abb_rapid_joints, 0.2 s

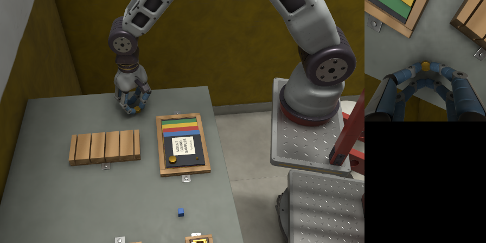R joints -10 34 108 0 37 -40, 811 89 883, 0 0 -100, 64 77 0, 14, tips 18 -14 146, 18 16 146, -18 5 142, -18 -5 142. Torso joints 401. Base. Camera 518 815 1660, 13 -66 -74, -98 -19 0
MoveAbsJ [-9.7,34.3,108.2,-0.4,37.3,-40.0], vmax, fine, tool0;
g_MoveTo 14.3;
Set_thumb [18.3,-13.9,145.8];
Set_index [18.4,16.4,146.1];
Set_middle [-18.4,5.0,142.2];
Set_ring [-18.4,-5.2,142.3];
Set_torso [401.0];
Set_base [0.0,0.0,0.0];

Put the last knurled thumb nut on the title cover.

MoveAbsJ [-10.6,31.7,109.2,-0.3,38.8,-45.1], vmax, fine, tool0;
g_MoveTo 0.5;
Set_thumb [18.3,7.3,135.3];
Set_index [18.4,-15.6,129.0];
Set_middle [-18.4,-15.3,130.3];
Set_ring [-18.4,15.3,130.4];
Set_base [0.0,0.1,0.0];
